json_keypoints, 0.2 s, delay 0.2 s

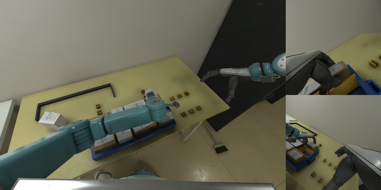R 469 -311 217, -19 32 -93, 86 51 0, 96, tips 16 -21 118, 21 115 119, 4 116 120. L 507 -49 87, 32 -15 -93, -89 -38 -25, 35, tips 16 -20 125, 21 -70 125, 4 -70 126. Base. Head 1 52. Camera 126 1 611, 62 1 -79, 2 -100 0
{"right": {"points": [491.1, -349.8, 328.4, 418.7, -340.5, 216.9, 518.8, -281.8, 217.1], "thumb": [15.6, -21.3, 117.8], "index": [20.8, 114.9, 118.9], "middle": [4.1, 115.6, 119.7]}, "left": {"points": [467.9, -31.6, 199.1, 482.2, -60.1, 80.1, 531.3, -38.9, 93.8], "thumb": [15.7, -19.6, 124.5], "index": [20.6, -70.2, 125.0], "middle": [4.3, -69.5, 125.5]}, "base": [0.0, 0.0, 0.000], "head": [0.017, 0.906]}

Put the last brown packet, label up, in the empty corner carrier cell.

{"right": {"points": [491.0, -349.8, 328.5, 418.6, -340.5, 217.0, 518.7, -281.8, 217.3], "thumb": [15.0, -21.9, 118.2], "index": [20.8, 115.0, 118.8], "middle": [4.0, 116.1, 119.6]}, "left": {"points": [467.8, -31.6, 196.9, 482.3, -60.1, 78.0, 531.0, -39.1, 91.6], "thumb": [15.7, -18.7, 124.5], "index": [20.6, -70.4, 125.0], "middle": [4.3, -69.6, 125.5]}, "base": [0.1, -0.2, 0.000], "head": [0.015, 0.907]}
